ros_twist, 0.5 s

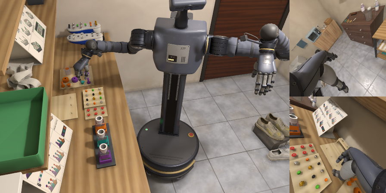R 139 -588 155, 14 1 -99, 83 -54 11, 13, tips 15 27 124, 15 67 126, 6 43 74, -10 40 66, -21 39 60. L 421 354 471, 0 0 -100, -100 0 0, 96, tips 15 12 123, 21 -106 124, 4 -106 125, -13 -107 122, -28 -104 102. Base. Camera 1352 -9 1184, -73 -10 -68, -15 99 1

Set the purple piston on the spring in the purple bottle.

right_twist: {linear: {x: -0.189, y: -0.040, z: -0.076}, angular: {x: -0.03, y: 0.13, z: -0.70}}
right_gripper: {position: 0.013}
right_thumb: {thumb_x: 0.000, thumb_y: 0.000, thumb_z: 0.000}
right_index: {index_x: 0.000, index_y: 0.000, index_z: 0.000}
right_middle: {middle_x: 0.000, middle_y: 0.000, middle_z: 0.000}
right_ring: {ring_x: 0.000, ring_y: 0.000, ring_z: 0.000}
right_little: {little_x: 0.000, little_y: 0.000, little_z: 0.000}
left_twist: {linear: {x: 0.000, y: 0.000, z: 0.000}, angular: {x: 0.00, y: 0.00, z: 0.00}}
left_gripper: {position: 0.096}
left_thumb: {thumb_x: 0.000, thumb_y: 0.000, thumb_z: 0.000}
left_index: {index_x: 0.000, index_y: 0.000, index_z: 0.000}
left_middle: {middle_x: 0.000, middle_y: 0.000, middle_z: 0.000}
left_ring: {ring_x: 0.000, ring_y: 0.000, ring_z: 0.000}
left_little: {little_x: 0.000, little_y: 0.000, little_z: 0.000}
cmd_vel: {linear: {x: 0.000, y: 0.000}, angular: {z: 0.000}}
